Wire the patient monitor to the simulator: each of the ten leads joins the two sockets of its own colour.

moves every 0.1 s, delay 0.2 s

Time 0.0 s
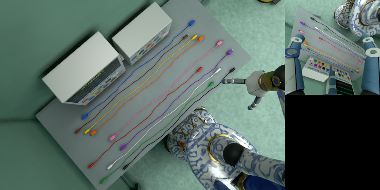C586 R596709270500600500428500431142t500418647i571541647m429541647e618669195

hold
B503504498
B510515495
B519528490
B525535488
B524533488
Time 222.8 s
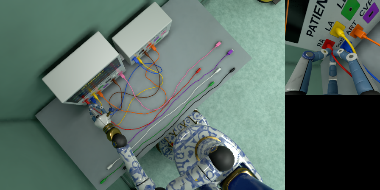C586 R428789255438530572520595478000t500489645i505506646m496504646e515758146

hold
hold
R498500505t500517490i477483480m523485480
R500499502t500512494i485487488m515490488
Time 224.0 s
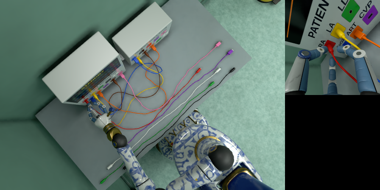C586 R429788255438531572520595477029t500478647i520510647m480511647e516756145

R535494489499506499500t500501500i499500500
R545496500498511499500i497499500
R550499511497515499500
R550501517497516498500i497499500
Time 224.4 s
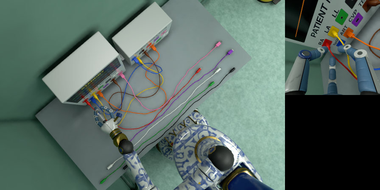C586 R441786250442531575519595475028t500479647i521511647m482510647e522753137

R549503520496517498500
R549505521496517499500
R550505522496517499500
R550505522497517499500
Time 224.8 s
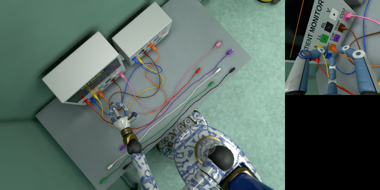C586 R462786256460536584514593467025t500479647i518510647m482510647e524741135

R550505522496517499500
R550505522496517499500
R550505522496517499500
R549504521497517499500
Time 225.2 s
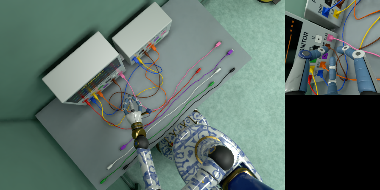C586 R484789265481541589507591460025t500479647i518510647m482510647e523731139

R549504521496517499500
R549505522496517499500
R550505522496518500500
R550505522496518500500
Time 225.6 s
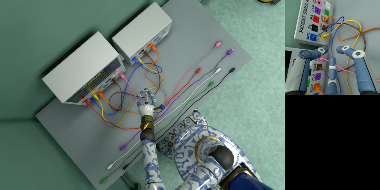C586 R505791273502545589498589455025t500479647i518510647m482510647e519722147

R549505522496518501500
R549505522496519501500
R550505522496519501500
R550505522496519502500
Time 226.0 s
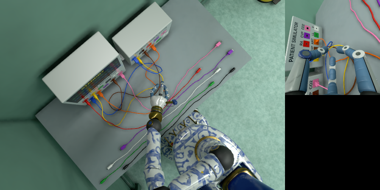C586 R526793282524550583485587452025t500479647i518510647m482510647e514715162

R550505522496519502500
R549506522496518501500e500486556
R548510521497516501500e500495553
R546515520498513501500
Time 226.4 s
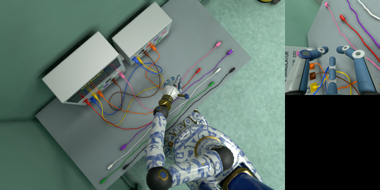C586 R548796291544555571470583454025t500479647i518510647m482510647e511709182

R540517516498509501500
R532516513499505501500
R522513509500503500500
R515510506500502500500
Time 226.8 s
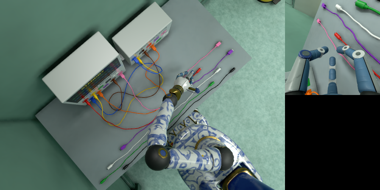C586 R566802298555558560461581457025t500479647i518510647m482510647e510710202

R508505503
hold
hold
hold
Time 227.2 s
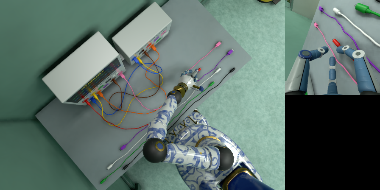C586 R572806300556558559460581458025t500479647i518510647m482510647e508717207

R504502502
R510504504
R515507507499500500500
R516509508
R513511506
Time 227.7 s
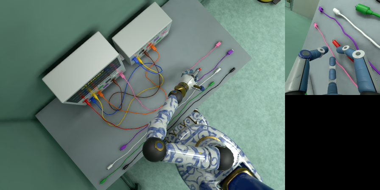C586 R573806301556558559460581458025t500479647i518510647m482510647e507719209

R509511504
R505509503
R503507502t500504500i498499500m503499500
R501507500t500506500i496498500m504498500
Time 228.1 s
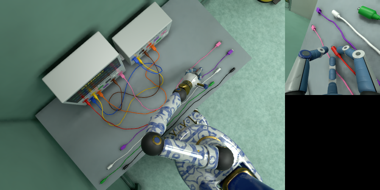C586 R579811303556559559460581457025t500479647i518510647m482510647e506726213

R500507500t500506500i496498500m504498500
R499507500t500506499i496499500m505499500
Ri496501501m504501501
R500505501t500501500i500505501m501504501
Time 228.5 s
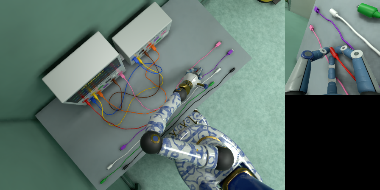C586 R580813304556558559460581458015t500484647i515505646m485505646e505729214

R500505501t500503499i496503499m504503499
R500505501t500507497i492502497m508501497
Rt500509495i490501496m511501495
R500501501m510501496
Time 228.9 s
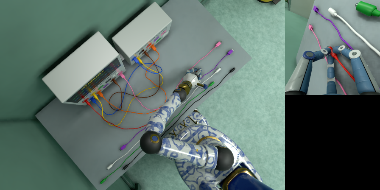C586 R579814304556558559460581458011t500487647i513501645m487502645e505730214

R500497501
R500493501
R500489500t500505498i490498496m510498496
R500487500t500502499m510496495
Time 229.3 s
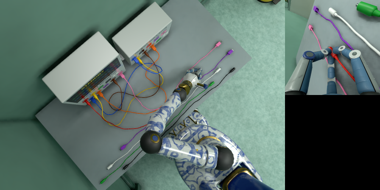C586 R579814304556559559460581457008t500490645i512503645m488503645e505730214

R500488500t500501500i489496495
R501493500
R500497500m511497494
Ri490497495
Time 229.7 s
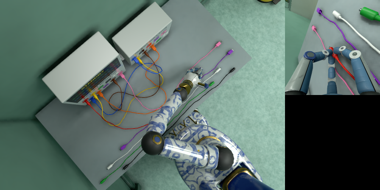C586 R579809304556559559460581457007t500492644i512504645m488504645e506724213

hold
hold
R500495501
R499488502i489498494
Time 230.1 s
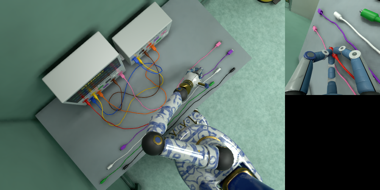C586 R579808304556559559460581457007t500491645i512503645m488503645e506723213

R497478504500499500500
R494469506501497500500
R488463508501493500500
R481461510501489499500
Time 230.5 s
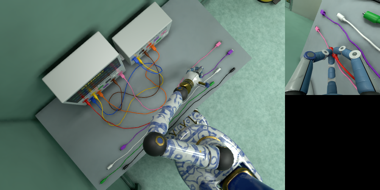C586 R579804305556559559460581457007t500491645i512503645m488503645e508718213

R475470511501486499500
R470480511501483499500t500501500m512498495
R468486511501481499500
R468488511501481500500
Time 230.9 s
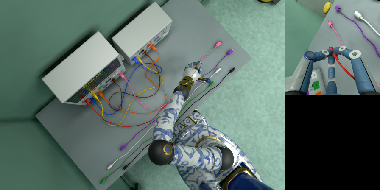C586 R571789309547558567467581452007t500492645i512503645m488504645e513706207

R469488511501481500500m512497494
R470488511502481499500
R470489510502481499500
R470490510501481500500
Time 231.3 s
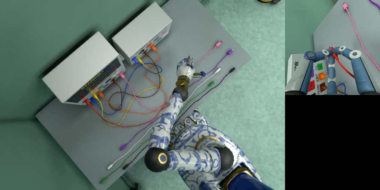C586 R559785314530558576479582446007t500492645i512504645m488504645e509712200

R474492508501481500500
R479495505501481501500i488497495
R481498503501481501500e493520507
R483499503502481500500i488498494
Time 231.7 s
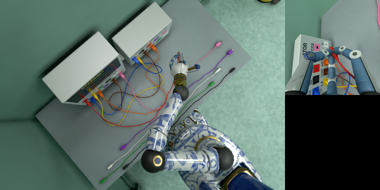C586 R545780319506556582496583444007t500492645i512504645m488504645e505719198

R483501503502481500500
R484500503501482501500
R484500503501482501500
R484500503501481501500e502504522
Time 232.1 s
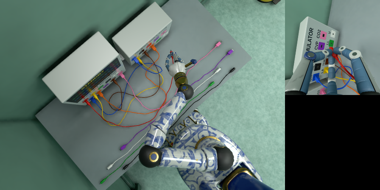C586 R536779320484555582511584447007t500492645i512504645m488504645e503726201

R484500502501481501500e503505523
R484501503501481501500e505503525
R483502504501481501500e506503526
R482505507501482500500e506505526
